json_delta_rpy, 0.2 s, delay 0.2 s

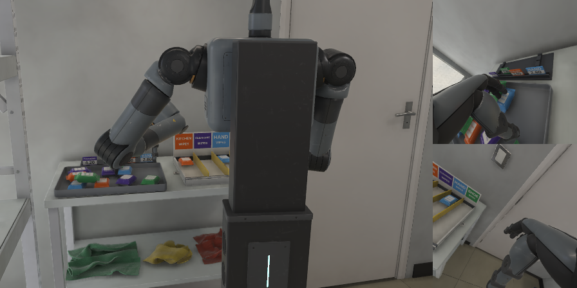R 424 -316 251, 0 0 -100, 100 0 0, 96, tips 17 -13 122, 29 106 123, 6 107 125, -18 107 121. L 468 345 90, 4 5 -100, -57 -82 -6, 73, tips 17 -2 123, 28 -91 125, 6 -92 125, -13 -40 67. Base. Camera -1057 233 511, 97 -10 -24, -10 -99 2

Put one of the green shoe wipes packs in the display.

{"left": {"position": {"x": -28.4, "y": 46.0, "z": 0.2}, "rotation": {"roll": -1.0, "pitch": 0.3, "yaw": 12.6}, "grip": 0.75}}
